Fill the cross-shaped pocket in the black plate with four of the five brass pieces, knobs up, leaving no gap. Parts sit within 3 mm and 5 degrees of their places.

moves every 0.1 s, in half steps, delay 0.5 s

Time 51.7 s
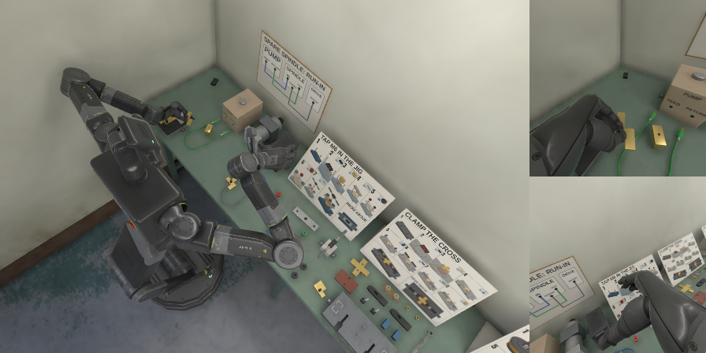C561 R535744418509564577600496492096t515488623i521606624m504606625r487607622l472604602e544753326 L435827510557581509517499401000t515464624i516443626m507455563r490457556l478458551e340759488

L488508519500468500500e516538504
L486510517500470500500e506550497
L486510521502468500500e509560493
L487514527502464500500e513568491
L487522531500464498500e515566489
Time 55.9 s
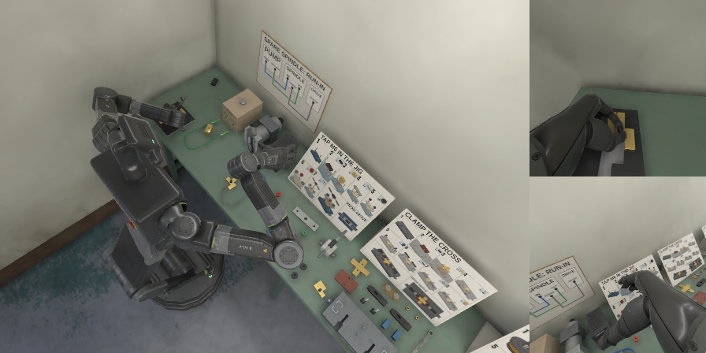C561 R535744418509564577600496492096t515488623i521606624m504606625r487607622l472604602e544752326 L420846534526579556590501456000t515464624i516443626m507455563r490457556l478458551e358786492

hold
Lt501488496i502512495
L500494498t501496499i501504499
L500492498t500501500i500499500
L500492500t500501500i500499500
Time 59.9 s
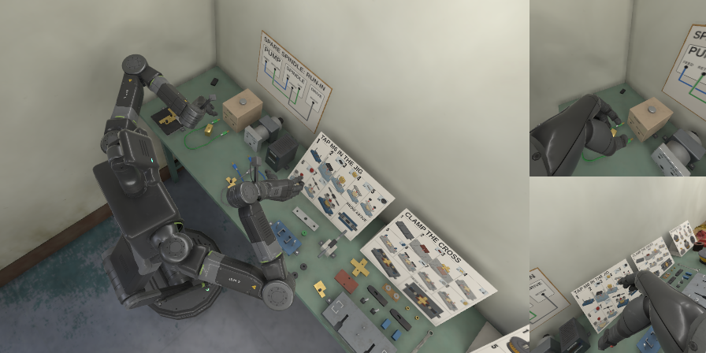C561 R542744383522564574597496475096t515488623i521606624m504606625r487607622l472604602e536753296 L476781481555579528545501411011t515472625i515435626m507456574r490460566l478461560e400744496

B478469435
B480472442
B483477451
B487481461
B492487473
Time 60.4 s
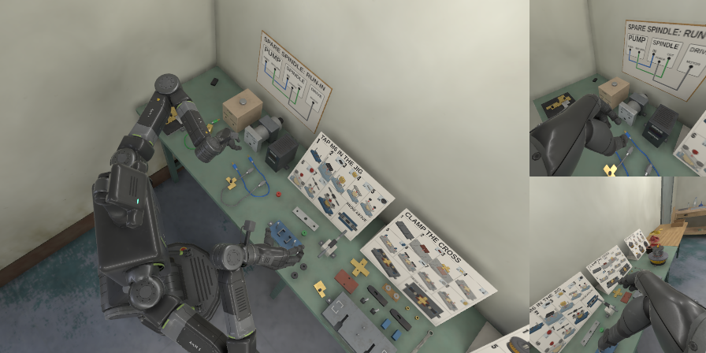C561 R539744326542564565586496449096t515488623i521606624m504606625r487607622l472604602e510752245 L503781439560579512519501402011t515472625i515435626m507456574r490460566l478461560e434744475

B496493486
hold
hold
hold
hold
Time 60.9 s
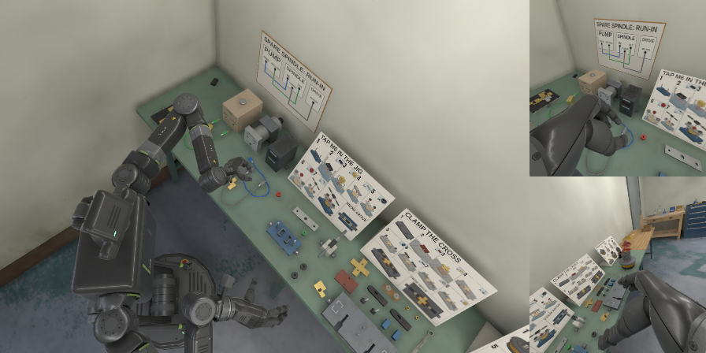C561 R527744289553563556574496433096t515488623i521606624m504606625r487607622l472604602e482752213 L514781407561579500500501400011t515472625i515435626m507456574r490460566l478461560e454744453

hold
hold
hold
hold
hold
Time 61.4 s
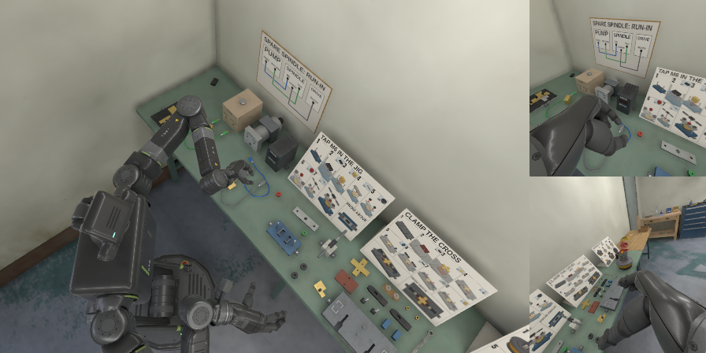C561 R527744288554564555573496432096t515488623i521606624m504606625r487607622l472604602e478753210 L515781405561579499498501400011t515472625i515435626m507456574r490460566l478461560e457744450

R498502500 L498502500
R498512500e502516500 L498512500e500512500
R500526500e506530503 L498526500e500526500
R500538500e506544503 L500538500e502540500
R498546500e506550501 L500546500e504546500
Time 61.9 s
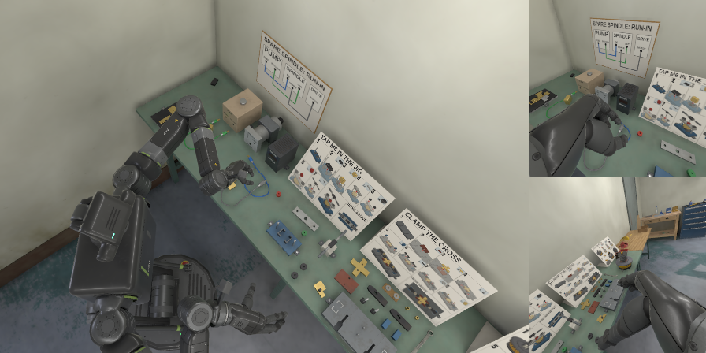C561 R527744287554564555573496432096t515488623i521606624m504606625r487607622l472604602e478753209 L515781405561579499498501400011t515472625i515435626m507456574r490460566l478461560e457744450

R500556500e504556498 L500556500e506548501
R502552500e506552501 L500552500e504546500
R500548500e508548501 L500548500e504544500
R498544500e508546501 L498544500e504540500
R500544500e510546501 L498544500500500502500e506540501
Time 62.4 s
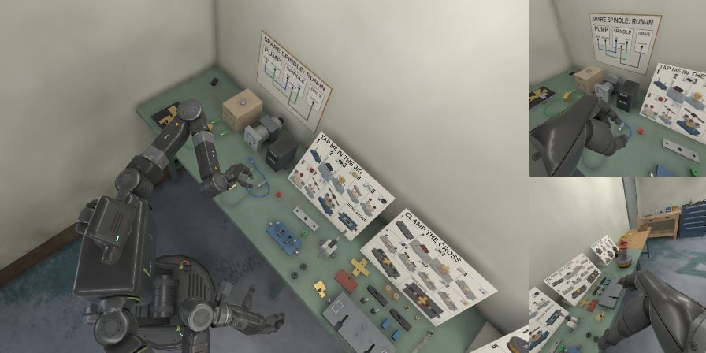C561 R527751287554564555573496432096t515488623i521606624m504606625r487607622l472604602e478759210 L515789405561579499498501400011t515472625i515435626m507456574r490460566l478461560e457750450

R500540500500500502500e512546503 L500540500e506538501
R498536500e510540503 L500536500e504532500
R498528500500500500500e508532501 L500528500e504526502
R498530500e508532501 L498528500e504526502
R498528500e510532501 L498528500e504526502
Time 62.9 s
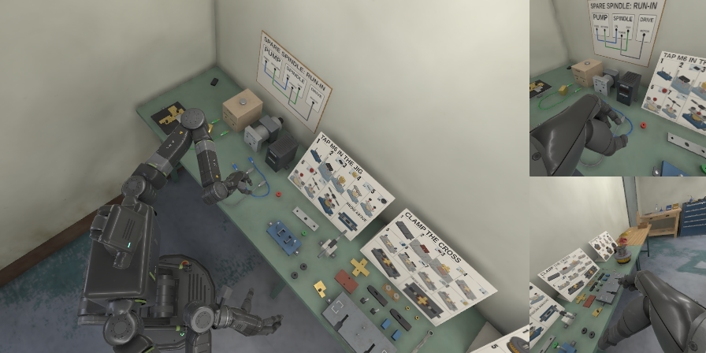C561 R527766287554564555573496432096t515488623i521606624m504606625r487607622l472604602e480773209 L515803405561579499498501400011t515472625i515435626m507456574r490460566l478461560e458762451

R498524500e514530503 L498524500500500498500e504526502
R496512500e514522505 L498512500e502518502
R496500500500500498500 L498500500
hold
hold
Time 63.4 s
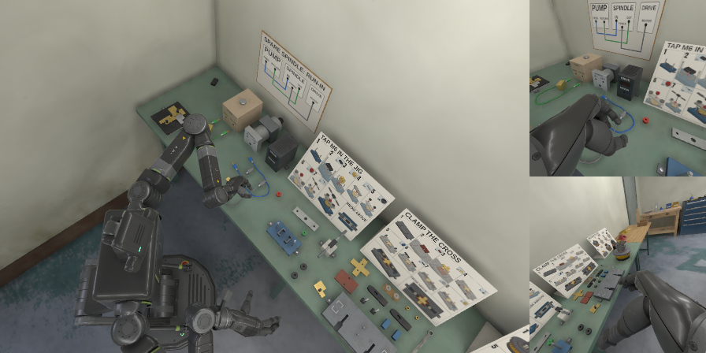C561 R527776287554564555573496432096t515488623i521606624m504606625r487607622l472604602e483784210 L515813405561579499498500400011t515472625i515435626m507456574r490460566l478461560e460771451

hold
hold
L518498478500510500500
L539496452500520500500
L557498429500524502500
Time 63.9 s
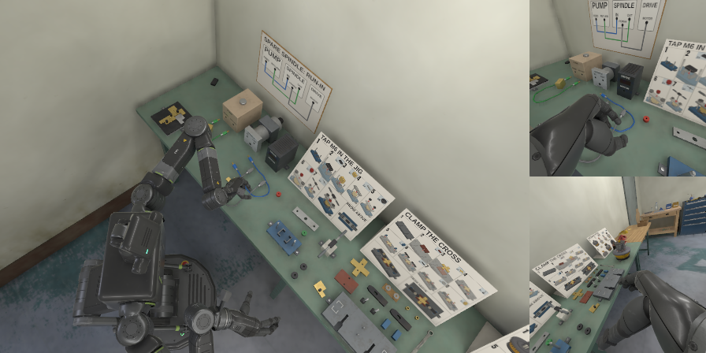C561 R527778287554563555573496432096t515488623i521606624m504606625r487607622l472604602e485788211 L515815405561579499498501400011t515472625i515435626m507456574r490460566l478461560e460774451

L571500415500526502500e563486448
L577502409500526500500e566488438
L576502407500524500500e562490438
R498498502 L576504407500524500500
L576506407500524500500
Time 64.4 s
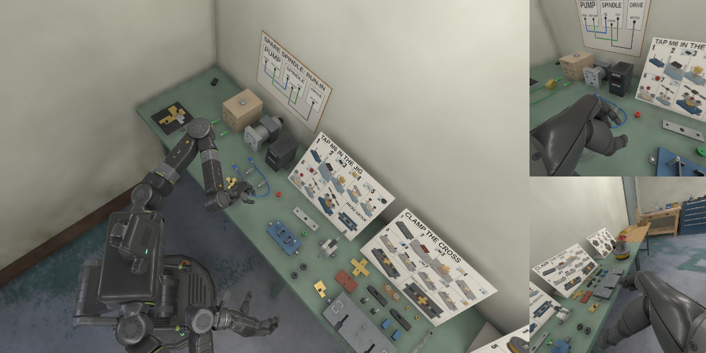C561 R527778287554564555573496432096t515488623i521606624m504606625r487607622l472604602e485788211 L521814398561579493489501401011t515472625i515435626m507456574r490460566l478461560e464774449

L575508409500524500500e549504434
L575510409500524500500e545506430
L575514409500522500500e541510432
L575518409498522500500e540518426
L575522411498522500500e536522425
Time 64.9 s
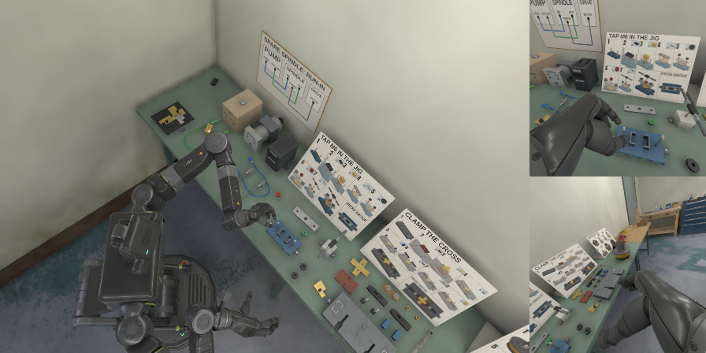C561 R527778287554564555573496432096t515488623i521606624m504606625r487607622l472604602e485788211 L542816372556580480466501406011t515472625i515435626m507456574r490460566l478461560e482771433

L573526413500522500500e532526423
L573532413500522498500e528532420
L568538418498520498500e522532422
L557546431500516498500
L545548448500512498500
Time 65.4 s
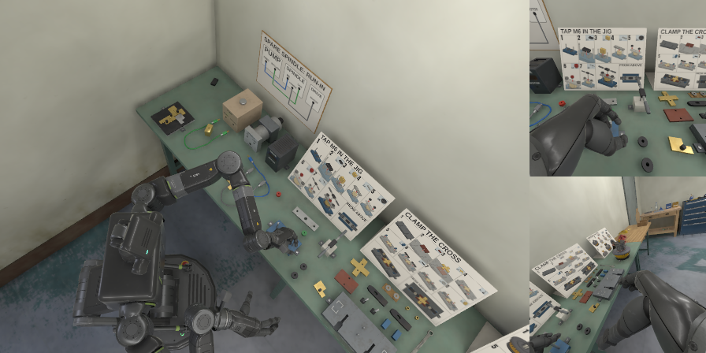C561 R527778287554564555573496432096t515488623i521606624m504606625r487607622l472604602e485788211 L563820346550581469447500415011t515472625i515435626m507456574r490460566l478461560e494774413

L527546469
L516538485
L506524497
L500514500
hold
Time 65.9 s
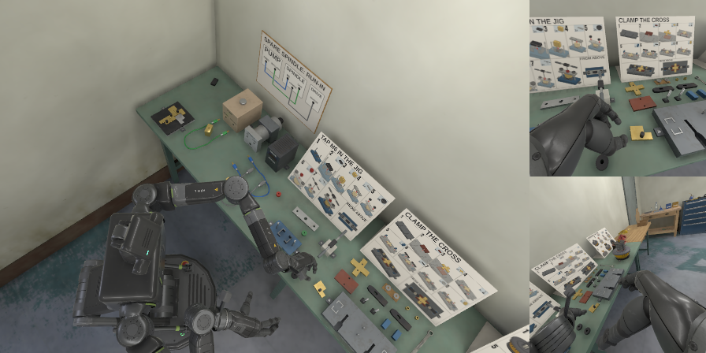C561 R527778287554564555573496432096t515488623i521606624m504606625r487607622l472604602e485788211 L580830325544581461434500425011t515472625i515435626m507456574r490460566l478461560e501782391

hold
hold
hold
hold
hold
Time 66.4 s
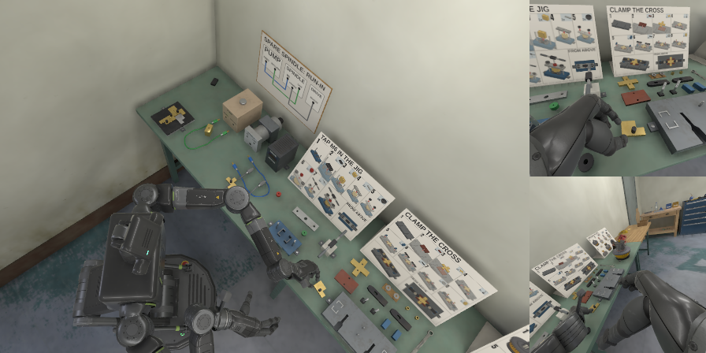C561 R527778287554564555573496432096t515488623i521606624m504606625r487607622l472604602e485788211 L585839320543581460432500427011t515472625i515435626m507456574r490460566l478461560e502789385

hold
L498498504
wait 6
L517514488
L535530475e497542449
L533536475498502502500e497554449
L524532484e494546461
L513524491e495534471
L504516496e496524481
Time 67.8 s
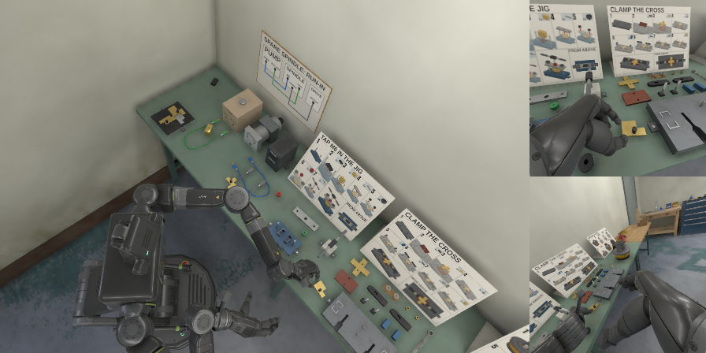C561 R527778287554564555573496432096t515488623i521606624m504606625r487607622l472604602e485788211 L586840320543581460432501427011t515472625i515435626m507456574r490460566l478461560e502789385

hold
hold
hold
L498500502i500500499
Lt500496500i501505500
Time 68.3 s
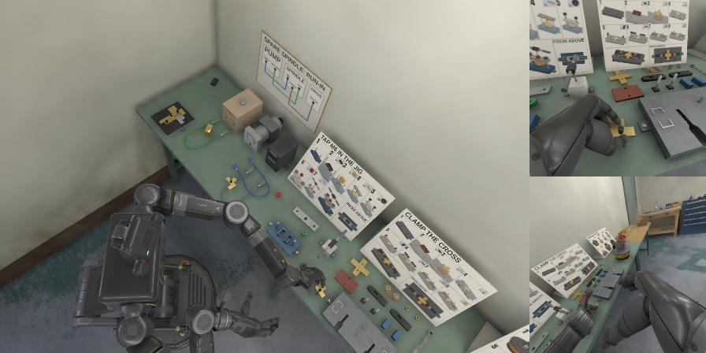C561 R527778287554564555573496432096t515488623i521606624m504606625r487607622l472604602e485788211 L593848314542581459431499428011t515472625i515435626m507456574r490460566l478461560e501800374

Lt500494500i501506500
Lt500494500
Lt500494500i500507500
Lt500494500i500507500
Lt500499499i501507499
Lt501494498i502508497m499500499r500500499
Lt501488495i502513494m500500497r500500497l501500497
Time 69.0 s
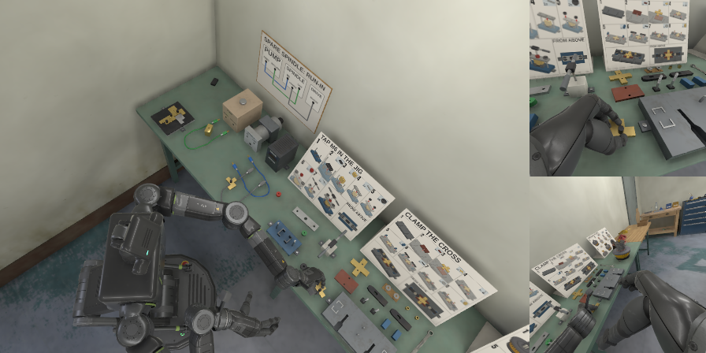C561 R527778287554564555573496432096t515488623i521606624m504606625r487607622l472604602e485788211 L593849315542581459431499427007t515469625i516438626m507456574r490460566l478461560e501801373

Lt502481493i503516493
Lm500500497r500500497
L498496502t502483494m500500497r500500497l501500497
L498488502t501489497i500512496m500500497r500500497
L498478502t501493498i499508497m500500497r500500497
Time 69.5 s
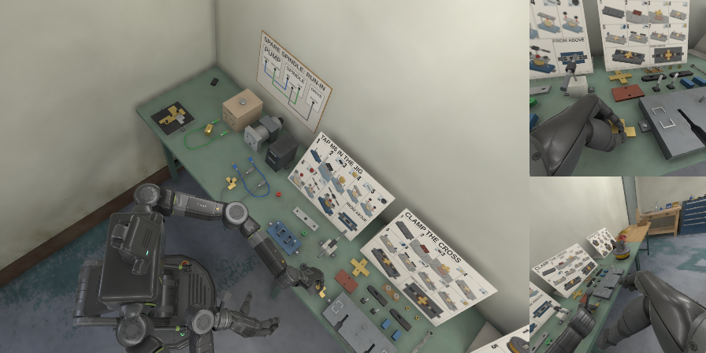C561 R527778287554564555573496432096t515488623i521606624m504606625r487607622l472604602e485788211 L593849315542581459431499427002t515466625i516443627m507456574r490460566l478461560e501801373

L498462502m500500497r500500497l500500498
L498450502m500500497
L498452504t502490498i502510497m500500497r500499498l500499498
L498464504t502489497i502512496m500500497
L498478502t502487496i502513495r499499498
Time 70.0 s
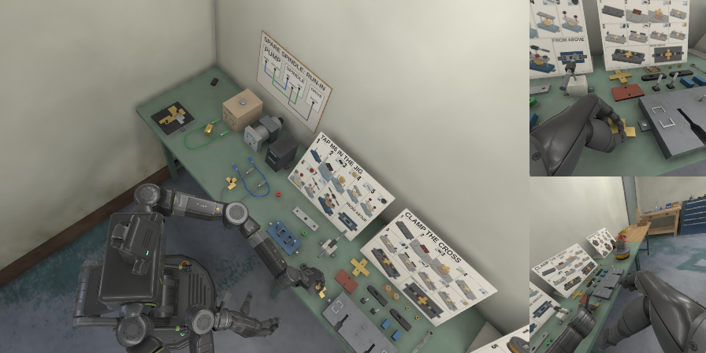C561 R527778287554564555573496432096t515488623i521606624m504606625r487607622l472604602e485788211 L593849314542581459431499427000t515464624i517443626m506456569r490460561l479461555e501801373

Lt501486495i502515494m500499498r499499498l500499499
Lt502485495i503516494
Lt502484494i503517493r500499499
L496492504r500498499l500499499
L488468515
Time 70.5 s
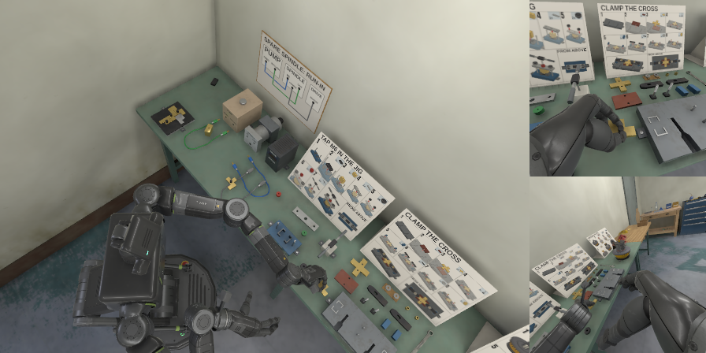C561 R527778287554563555573496432096t515488623i521606624m504606625r487607622l472604602e485788211 L593839315542581459431499427000t515464625i516442626m507456565r491459558l479460553e502796375

L477442528
L459426552500498500500e501456574
L441426572e496454596
L431432586502498500500e485462611
L427446591e477474610
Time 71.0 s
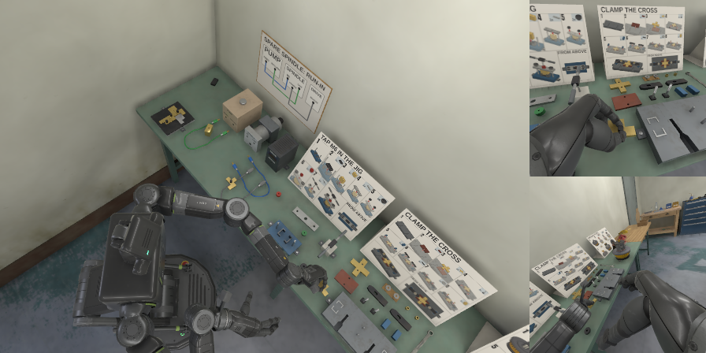C561 R527778287554564555573496432096t515488623i521606624m504606625r487607622l472604602e485788211 L593838315542581459431499427000t515464624i516443626m507455563r490458556l478459551e502796375

L424452593500498500500e469476605
L422460595e459480607
L420466597e452484604
L420470599502498502500e444490601
L420474601e436494596
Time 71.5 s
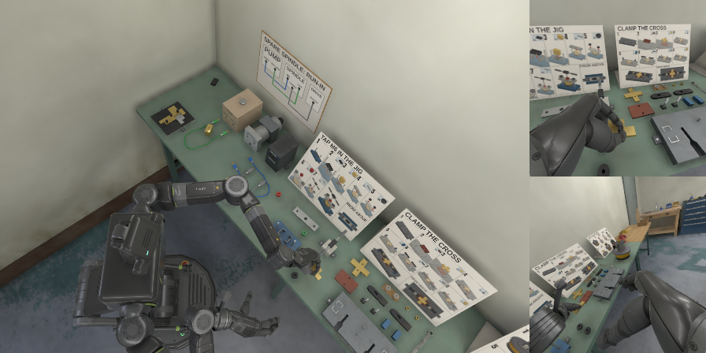C561 R527778287554564555573496432096t515488623i521606624m504606625r487607622l472604602e485788211 L581821329543581460432500426000t515464624i516443626m507455563r490457556l478458551e501786397

L420476599502498500500e429494591
L420480599e419496588
L420484599e407500585
L418484600500498502500e398502578
L418484598
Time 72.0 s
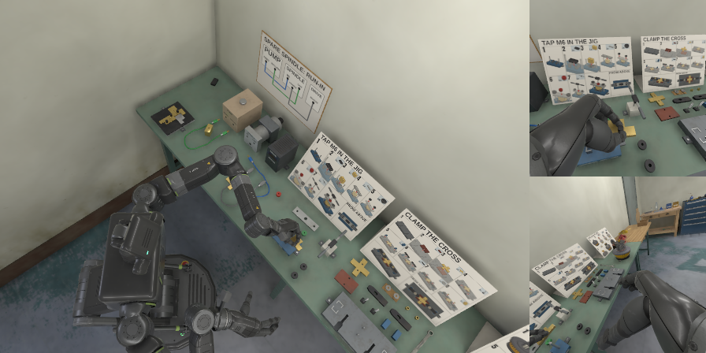C561 R527778287554563555573496432096t515488623i521606624m504606625r487607622l472604602e485788211 L560810355544581461434501425000t515464624i516443626m507455563r490457556l478458551e489781426

L420490599502498502500
L420490599502498500500
L418492598
L420494597500498500500
L420494597
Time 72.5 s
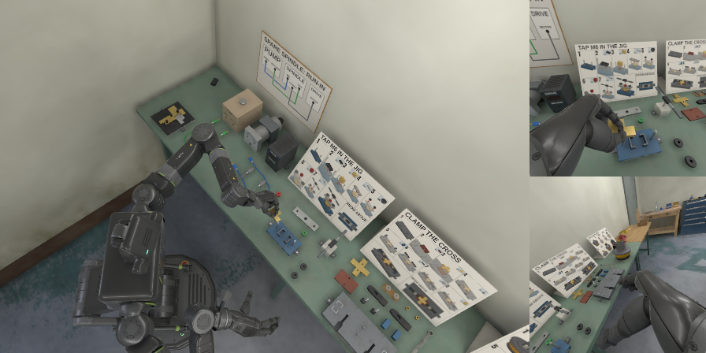C561 R527778287554563555573496432096t515488623i521606624m504606625r487607622l472604602e485788211 L538805382545581463435501424000t515464624i516443626m507455563r490457556l478458551e465781450

L420496595502498502500
L420498597e353536481
L422500597502498500500e363542466
L422502597e374538453
L422504595500498500500e389538449
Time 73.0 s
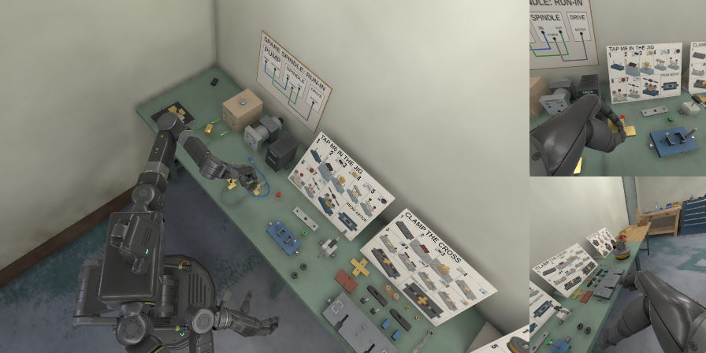C561 R527778287554564555573496432096t515488623i521606624m504606625r487607622l472604602e485788211 L516803409546581464436502423000t515464624i516443626m507455563r490457556l478458551e427787463

L422504597e405540446
L422506595502498500500e425532448
L424510597e436526451
L424510595502498500500e454524457
L424512595e467526465
